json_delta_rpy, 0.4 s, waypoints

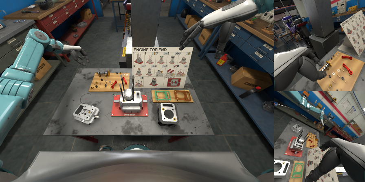R 435 -218 423, 0 0 -100, 50 87 0, 96, tips 15 -12 123, 21 106 124, 4 106 125. L 636 337 220, -14 -35 -93, -94 34 1, 12, tips 15 -28 124, 15 -65 125, 6 -44 75. Base. Head 0 55. Camera 136 0 604, 57 0 -82, 0 -100 0

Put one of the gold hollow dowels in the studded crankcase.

{"right": {"position": {"x": -1.0, "y": 0.0, "z": -91.2}, "rotation": {"roll": 0.0, "pitch": 0.1, "yaw": 0.0}, "thumb": {"thumb_x": 0.0, "thumb_y": 0.1, "thumb_z": 0.0}}, "left": {"position": {"x": 0.3, "y": 0.3, "z": -90.5}, "rotation": {"roll": 0.1, "pitch": -0.1, "yaw": 0.0}, "thumb": {"thumb_x": -0.5, "thumb_y": 0.3, "thumb_z": -0.2}, "index": {"index_x": -0.3, "index_y": -0.4, "index_z": 0.0}, "middle": {"middle_x": -0.1, "middle_y": 0.7, "middle_z": 0.0}}, "head": {"pan": -0.1, "tilt": 0.1}}
